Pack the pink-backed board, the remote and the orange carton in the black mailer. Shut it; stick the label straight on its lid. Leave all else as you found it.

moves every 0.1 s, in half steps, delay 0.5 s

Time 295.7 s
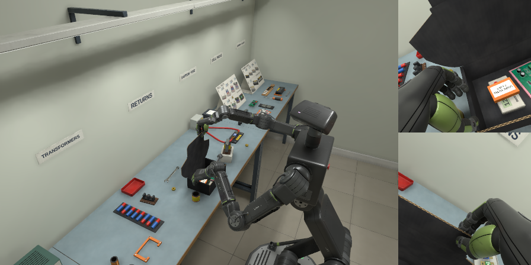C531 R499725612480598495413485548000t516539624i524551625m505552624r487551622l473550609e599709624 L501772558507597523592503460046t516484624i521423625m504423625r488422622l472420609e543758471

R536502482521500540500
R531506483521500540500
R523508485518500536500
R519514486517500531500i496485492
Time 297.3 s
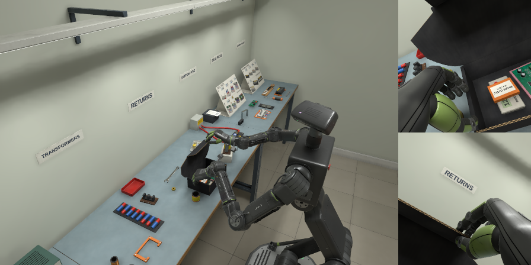C531 R510734607422555528451417528000t516539624i524551625m505552624r487552622l473550609e621737630 L501772558507597523592503460045t515483624i521423625m504423625r488422622l472420609e543759471

R486534502505498509500
R490528501501498502500 Lt498502501
hold
R493520498496500495500
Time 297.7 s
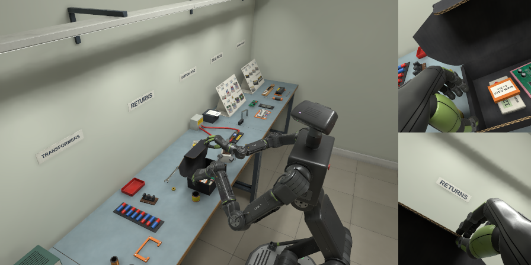C531 R507740608413535533469407517000t515539624i522552625m505554625r486553622l473550609e624746625 L501772558507597523592503461046t515484624i521423625m504423625r488422622l472420609e543758471

hold
hold
R503498495486500479500t503521491i499490496m500493497r501496499 Lt498503501
R510476491478500465500t501507498i500497499m500498499r500499500
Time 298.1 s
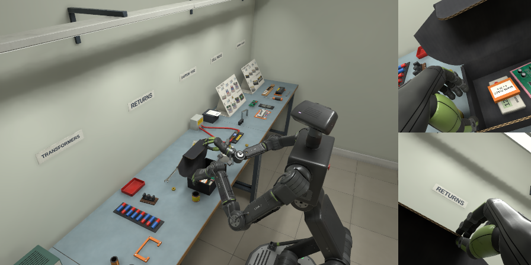C531 R506742609410528534475404513000t515539624i522552625m505554625r486554622l473550609e623749623 L501772558507597523592503461046t515483624i521423625m504423625r488422622l472420609e543758471

R513462488476498457500t500499500i500501500m500501500r500501500l500501500e494452533
R513454488475498455500t500497500i500503500m500504500r500503500l500504500e482436534
R515452488475500453500t500495500i500505500m500506501r500505500l500505500e475430530
R518452489477500454500t501483500i500517500m500514500r501513499l500521500e471428523 L503514497t498502500
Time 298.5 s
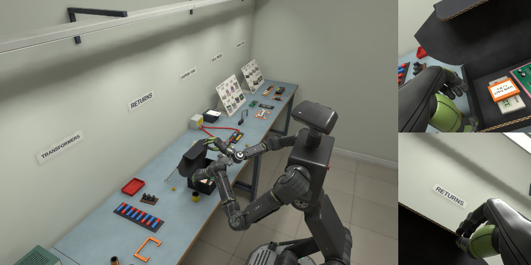C531 R506741609412532534472405516000t515539624i522552626m505555625r486554622l473550609e623748624 L501771558507597523592503460046t515483624i521423625m504423625r488422622l472420609e543758471

R528454496481500462500t500481500i499519499m500519500r501518499l500525500 L501488496
R538456510481498468500i499518500 L493458489502500501500
R537466536467494472500i499509500m499508500r500511500l500510499 L462430469515502494500t499500500
R529472560452490478500r500505500 L434422448529504484500t501499500
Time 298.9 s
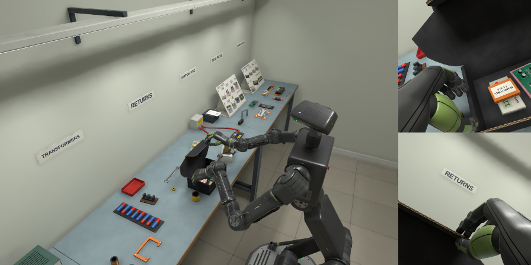C531 R510734606424559526448420530005t514536624i522555626m505557625r486556622l473552609e622740629 L501771558507597523592503461046t515484625i521423625m504423625r488422622l472420609e543758472

R517486576443486482500 L413422441537506477500
R508500583438486484500 L408424446541506476500
R505524586438486484500 L417424471543506474500t501499500
R507544585439488488500 L432428494541506474500
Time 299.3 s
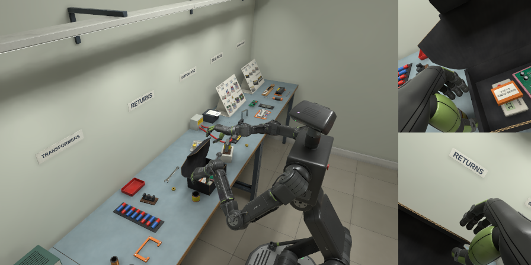C531 R516726607442581514429442540043t515518624i521576625m505576625r487574621l473577610e619727634 L499766557508597524592502460048t514485625i521423625m504423625r488422622l472420609e541757472

R507556577445490490500 L452440507534506480500
R507556564454490490500 L471458508523504487500
R506544544465492493500 L488476503512502492500
R505530528476494496500
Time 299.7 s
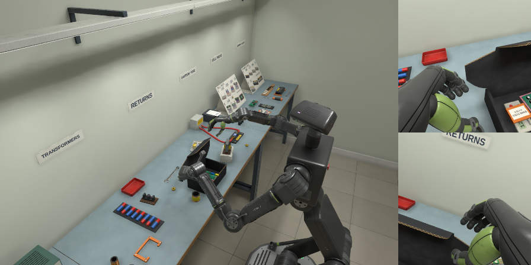C531 R520726624456584468417477551046t515516624i521577625m504577625r487578622l472580609e631721640 L479748546528581551589497455047t514485625i521423625m504423625r488422622l472420609e535749465

R503514512489498497500
L501500498
R501498498500500500500
hold
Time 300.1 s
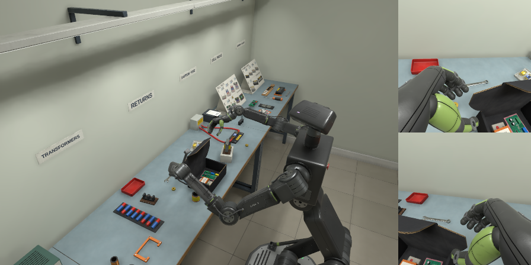C531 R521737637465570438413500550046t515516624i521577625m504577625r487578622l472580609e631725639 L472738549539567563587496451046t515484625i521423625m504423625r488422622l472420609e531744470

hold
hold
hold
hold
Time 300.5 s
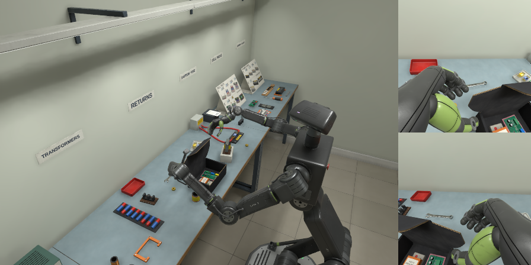C531 R521739639466567434413504548046t515516624i521577625m504577625r487578622l472580609e630726639 L472738548539567564587496451046t515484625i521423625m504423625r488422622l472420609e531744470

L501500498
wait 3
R489504499500502500500t500506500i500495500m500495500r500495500l500494500 L497504511t500494500i500505500m500505500r500505500l500504500
R476510496 L492512525500502500500
R469514494500502500500i500495500m500495500r500495500l500494500 L489516534t500494499i500505500m500505500r500506500l500504500
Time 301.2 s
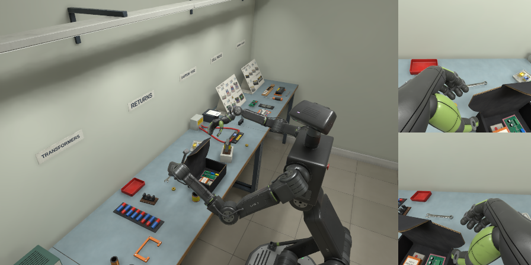C531 R521739639466567434413504548046t515516624i521577625m504577625r487578622l472580609e630726639 L472738549539567564587496451046t515484625i521423625m504423625r488422622l472420609e531744470

R469516494t500504500i500495500m500495500r500495500l500495500 L489518534500504500500t500494499i500505500m500505500r500506500l500504500
R476516488i500495500m500496500r500495500l500495500 L494518533t500495500i500505500m500505500r500506500l500505500
R485516481t500503500i500495500m500495500r500495500l500495500 L504520528i500505500m500505500r500506500l500505500
R490518478501502502500t500503500i500495500m500496500r500495500l500495500 L511520524t500497500i500505500m500505500r500506500l500505500
R492518477t500504500i500495500m500495500r500495500l500495500 L515520523t500495500i500505500m500505500r500506500l500505500
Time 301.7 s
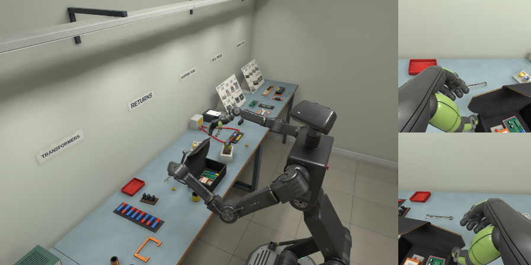C531 R518741639466567434413504549036t515521624i521573625m504573625r487573622l472574609e626726637 L471740552540567563587496450037t515479625i521427625m504427625r488426622l472424609e530742474

R492520477t500504500i500495500m500495500r500495500l500495500 L516522520t500495500i500505500m500505500r500506500l500505500
R490518480t500504500i500495500m500495500r500495500l500495500 L516522520t500495500i500505500m500505500r500506500l500506500
R493516481t500504500i500495500m500495500r500495500l500495500 L515518519t500495500i500505500m500505500r500506500l500506500
R496512485t500504500i500494500m500495500r500495500l501495500 L512512513t500495500i500506500m500506500r500506500l500506500
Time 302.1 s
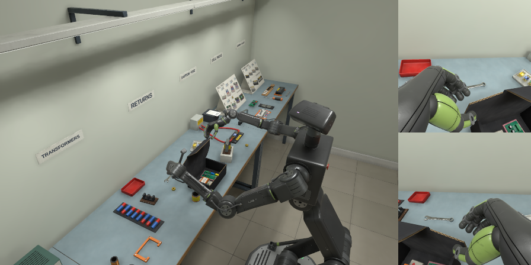C531 R513745636465567434413504550027t515525624i521567625m504567625r487567622l472568609e623728635 L469745559541567563586496449025t515474625i521433625m504433625r488434622l472430609e531743479

R499506490t500504500i500494500m500495500r500495500l501495500 L508508506t500495500i500506500m500506500r500506499l500506500
Rt500504500i500494500m500495500r500495500l500495500 Lt500495500i500506500m500506500l501506500
Rt500504500i500495500m500495500r500495500l500496500 Lt500495500i500505500m500505500r500501500l501505500
Rt500505500m500495500r500496500l500497500 Lt500498499i500502499m500501499l500506500
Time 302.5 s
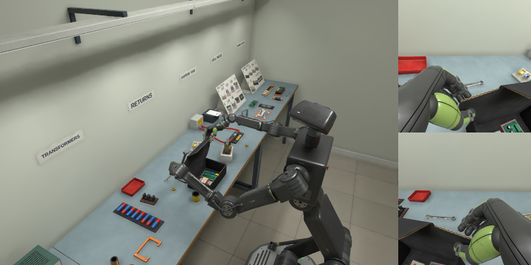C531 R511749633465567434414504550018t515529624i521561626m504561625r487562622l472562609e622730634 L472749563541567563586496449015t515469625i521439626m504439626r488441622l472436609e532745480

Rt500503499i500497499m500500499r500494500l500496500 Lt500493497i500503498m500501498r500501499
Rt501506498i500496498m500501499 Lt501489496i500505497m500502498r500502499
Rt501510496i499495497m500500499r501497499 Lt501489496
R501498498500502500500t501511496r501497499 Li499506498m500503499l500501500
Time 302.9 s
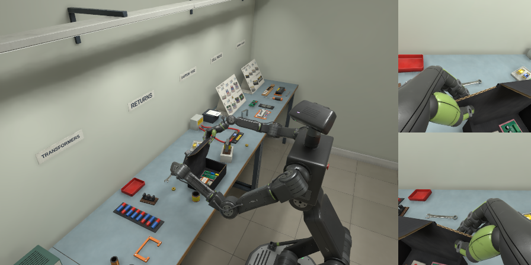C531 R510751631465567434414504550005t515534624i521553626m504554625r487554622l472555609e622731633 L473751566540567563586496449001t515463625i521447626m504447626r487447622l472444610e533746481

R505498496501508498500t501511496i499495498m500498499l500498500 L505496495498494501500
R509496495501516498500t501510497i500494498e517494510 L509496493498484501500
R512496492500528500500e531496514 L514496492499472502500
R517498487500538500500r501496498 L519496493501462502500
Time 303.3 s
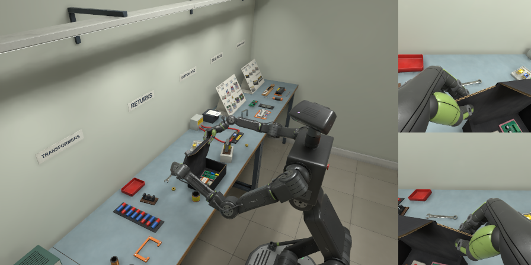C531 R510751631465567434414504550001t515535624i521550625m504553624r487550622l472551609e622731633 L474752566541567563586496449000t515461624i521447625m504447625r487447621l472449610e533746481

R520498482500546500500m500499500 L525496493498454501500
R519498478500552500500i499495498 L528496495498448501500
R516498475499560498500 L529496498498442501500
R513498472499566498500i500496499 L532498504498438501500i500504498m500504498r501505498
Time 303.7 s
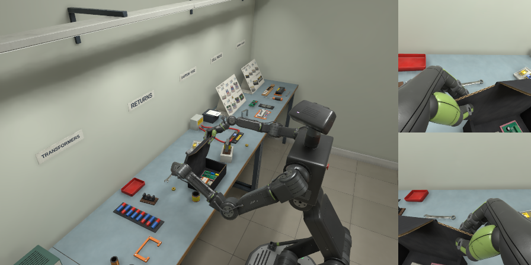C531 R510751630460568438418504557000t515537624i521550625m504552624r487550623l472549609e626731635 L474752565535567565590495456000t515461624i521447625m504447625r487447622l472450610e536750479

R510498468502570499500 L536498509498434501500e528520540
R507498467502570499500 L536498511498432501500e506500538
R505496465500558500500i499494497m501498499r501495497 L532496512498442501500e493488535
R501496466500540500500 L528496513498460501500e498488538
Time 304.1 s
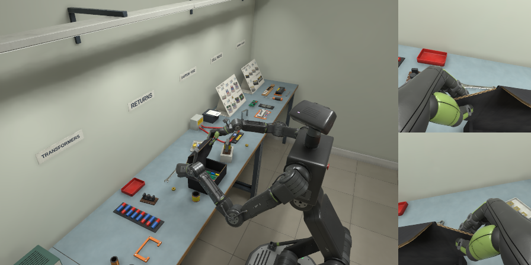C531 R513751628441569457443503582000t515536624i521550625m504552624r487551623l472549609e631734636 L477751563509569572600497491000t514462624i520449625m504447626r487445623l472450610e544759478

R499498467500522500500 L525496516500478500500e505494532
R498498469499510498500i499493498r500498499 L524496518500492500500
R496498470 L524498518i500507497r500501499
R496500470500500500500 L524500518501502502500
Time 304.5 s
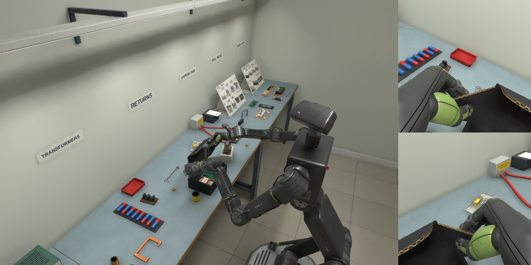C531 R515751624428569491489502599000t515537624i521551626m504552624r487551623l472549609e619741627 L483751564473569567592498539000t515461624i521447625m504447625r487447622l472450610e547761485

R498504469501498502500t499507498 L525502516504502505500
R499506467501496504500 L527504515506504507500
R501508466501496504500 L529506515507504509500t499492498i499511497m501502499r500499501
R503512464502496506500 L531510516508504512500
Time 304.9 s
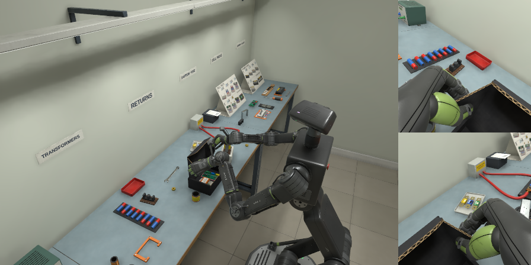C531 R515750619428569503505501600000t516538624i521553626m505551624r488548621l472549609e614742623 L487751566463569562585498553000t515460624i521445626m504447625r488450621l472450610e548760490

R506518463502494508500 L535516513511506516500t497494498m501505498
R510522462503494510500 L536522509511508518500
R513530463505492509500t499509497e515520496 L538528508514508519500
R513534463505492509500e520520497 L539534506514508521500
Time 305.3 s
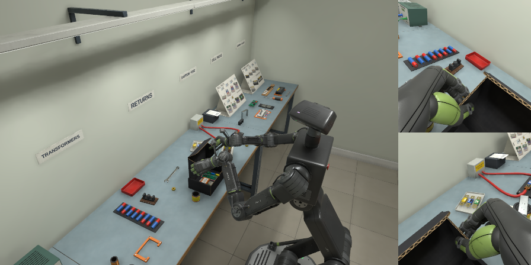C531 R515751616426567504506500600001t517538624i521557627m505552624r488548621l472549609e613743621 L490752568460567563584500554001t518460624i521441626m504447625r488449620l472450610e550762489

R513540465503492510500e523524494 L538540504514510521500t498490497r500501500
R510544468503492510500 L536544503514510521500
R507546473504492507500 L532544504512510520500e526516458
R502544477504492507500 L527542507511510516500
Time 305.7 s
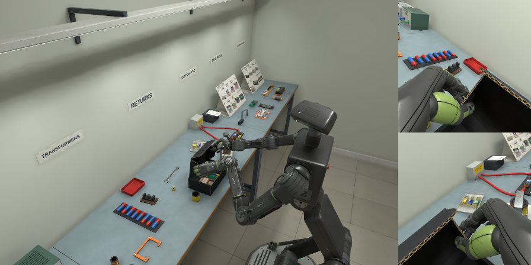C531 R519753611421561509508495600005t517538624i521561628m505555626r488548621l472549609e616747620 L495754567450555567583509555005t518460624i521437628m504443627r487448621l472450610e557769483

R499538482501492504500 L519536509508510512500
R496532485501492502500 L515528510504508507500
R494522487 L512520513502508501500
Lt501491496m500509496r500501500
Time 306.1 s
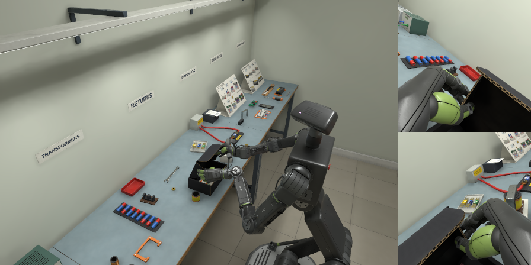C531 R524758607416553512508490599006t518538624i521563629m505554625r488548621l472549609e622752619 L500759564441537572580518557007t518460624i522434628m504442628r487449621l472450610e564773474

hold
L506508513497508497500
R489510491 L506508513
Rt499507498i500485497m500499500
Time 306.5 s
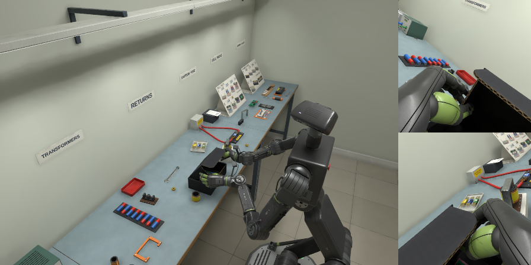C531 R525762606413547513508488599005t518538624i521564629m505552625r488548621l472549609e625755618 L503763563438527574578523558008t516460624i522434629m504441628r487449621l472450610e567775471

R493510489t500502499i500496499 L504510507
R495510489t500499500i500501500m500501500r500501500l500501500 L502510499t502491497r500501500
R499508488t499496500i499506500m500504500r500504500l500504500 L499508496496508495500
R508506485t498495500i499505499m500508500r500507500l500506500 L497504497
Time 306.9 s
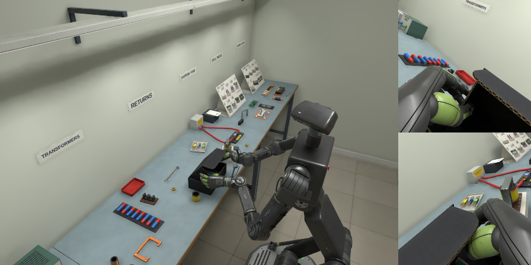C531 R525763606413547513508488599005t518538624i521564629m505552624r488548621l472549609e625755618 L503764563438526574578523558007t517460623i522434629m503442627r487450621l472450610e567775470

R531500483t497480500i499514496m500519501r499523502l499523501e517500508 L496502499495504495500
R553488490501494496500t497473500i500523494m500523501r500527501l499528501e531494521 L496502501495504495500
R566468515508486483500t498481500i501521491l500525500e549470549
R567450542517474470500i501510496m500513499r501512500l501514499e562438574 Lt501491497i499512496m500503498r500501500
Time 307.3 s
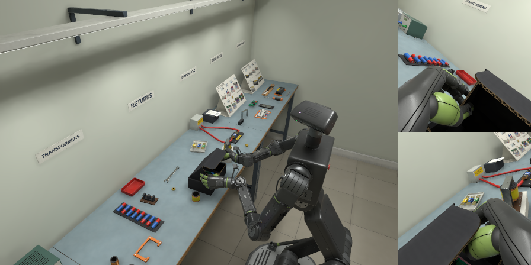C531 R526763605413548512507488599010t519536624i521568629m505553625r488549621l472550609e625755618 L502764562439526575579522557005t517460623i522436628m504444627r487451621l472450610e567775468

R555434555524464460500i501497501r500508500l502507499e563408584
R537428550527458453500i500492503e547398574
R501430525529454448500m500501500e504404551
R470436498531452448500i500497501
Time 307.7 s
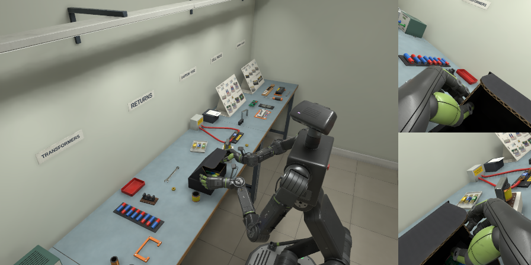C531 R535761603415552508501486599056t516512624i520589623m504577626r487576622l471579610e632753623 L501764561441528575580522555001t518459623i522441627m504446626r487451621l472450610e566774467

R452442482531452448500
R446448469529454448500
R437462445525460456500
R429478422522468465500e380456454
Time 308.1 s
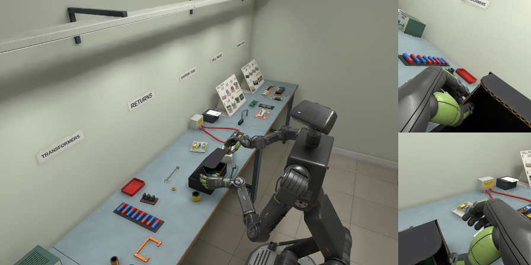C531 R544749613432573499471475592060t515510624i521585624m504584625r487583622l473585610e641738636 L502764562441528575581522555001t518459623i522440627m504446625r487452621l472450610e566774467

R426492406517476472500e382466439
R430500403513480480500e394476430
R441506415510484485500e415482434
R454510432507488488500e437488443 Lt501491497i498513496m501502500r500501500
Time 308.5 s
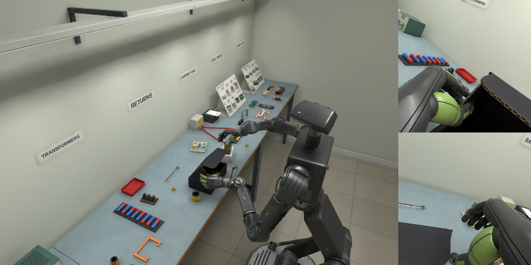C531 R534738608465594499432476570059t515510624i521584625m504584625r487584622l473586609e628722639 L502764562441529575581522555001t518459623i522440627m504446625r487452621l472450610e566774467

R472518450e459500457
R486526464502498499500
R495538481
R498544492
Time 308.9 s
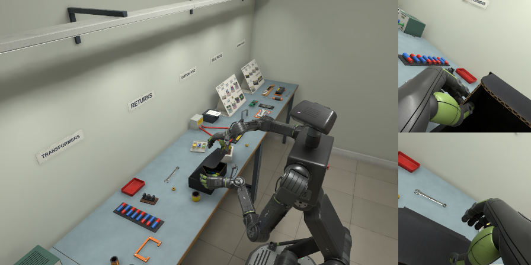C531 R519738589484599505417484553059t515510624i521584625m504584625r487584622l473586609e603715627 L502764562441528576581522555001t518459623i522440627m504446625r487452621l472450610e566774467

R497544503
R493536506
R495522505
hold
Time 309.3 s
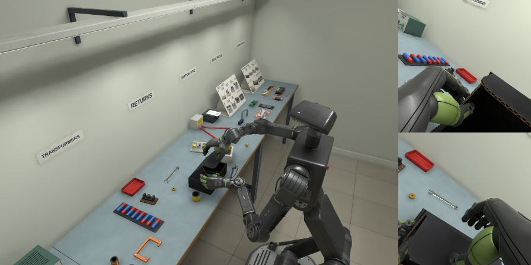C531 R513744579488599508414486550059t515510624i521584625m504584625r487584622l473586609e593715617 L502764562441529575581522555001t519459623i521441627m504446626r487453621l472450610e566774467

Rt499500500
hold
R502500501 Lt500493498i500508498m500501500
R505500503t500500501 L502500499t500498500i500502500
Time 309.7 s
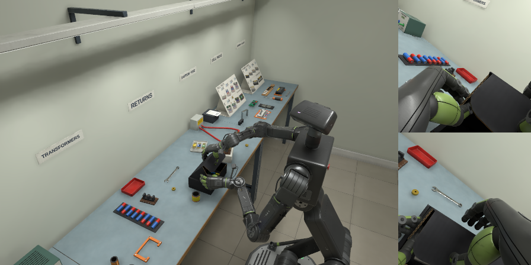C531 R512751579488599507414486550059t515510624i521584625m504584625r487584622l473586609e594719616 L502764562441529575581522555001t519459623i521441627m504446626r487453621l472450610e566774467

R505500505500498500500 L506500498t500501500i500499500m500499500r500499500l500499500
R506500507 L510500497499500498500t500503500i499497500m500496500r500496500l500496500
R506498507500498500500t499500500 L516498491t500505499i499494499m500493499r500493500l500494500
R507498504t498501500 L532494479t498520500i499484498m500482499r499478502l500475500
R507498504501498502500t497501500 L541490462498502501500t497530501i500475498m500478500r499468501l500472501e511500458
L532482442494510500500m500476500r501474500l500476500e496488426
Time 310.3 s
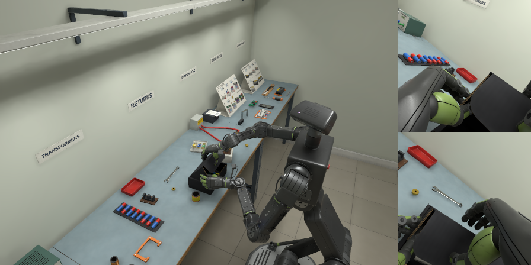C531 R512751579488599507414486549059t516510625i521584625m504584625r487584622l473586609e594719617 L502765561441529575581522555003t519461624i521440628m504446626r487453621l472450610e566774467

Rt497502499 L511474426485520498500l501484499e474468399
L482468418474532497500r501492499e442432373
L460466424466542497500e417390365
L445476465459552495500
